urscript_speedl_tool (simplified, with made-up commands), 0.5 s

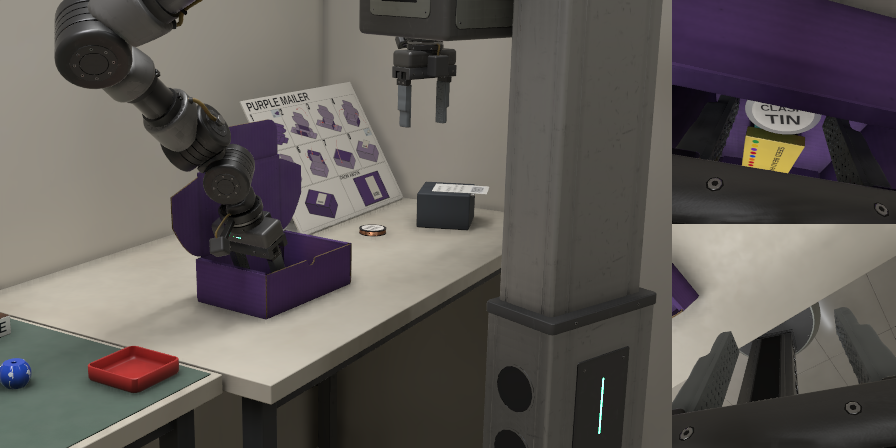R 157 270 1808, 0 100 0, 80 0 60, 75. L -114 507 1588, 22 93 30, -81 0 59, 65. Base. Camera 540, 0 25 97, 100 0 0

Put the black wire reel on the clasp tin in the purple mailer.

right: speedl(in_tool([0.029, 0.019, 0.033, 0.05, 0.06, 0.54]), a=5)
right: rq_move(69)
left: speedl(in_tool([-0.030, 0.000, -0.085, 0.00, 0.00, 0.00]), a=5)
left: rq_move(104)
set_base([0.000, 0.000, 0.000])
